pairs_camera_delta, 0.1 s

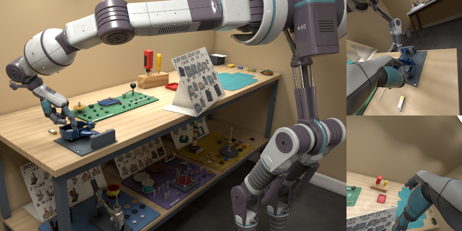R 165 -631 1653, -3 93 37, -43 -35 83, 119, tips 21 -14 152, 30 130 154, 6 130 155. L -466 42 1295, -6 93 36, -99 -3 -11, 0, tips 45 -96 117, 40 -136 150, 8 -50 80. Base. Camera 584, 3 -93 -37

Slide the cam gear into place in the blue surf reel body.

R: position x=+0 y=+0 z=+0 thumb thumb_x=+0 thumb_y=+0 thumb_z=+0 | L: position x=+0 y=+1 z=-2 rotation rx=+0.0 ry=+0.0 rz=+0.2 thumb thumb_x=+0 thumb_y=+0 thumb_z=+0 index index_x=+1 index_y=+1 index_z=+1 middle middle_x=+0 middle_y=+0 middle_z=+0 | base forward=+0 left=+0 turn_left=+0.0
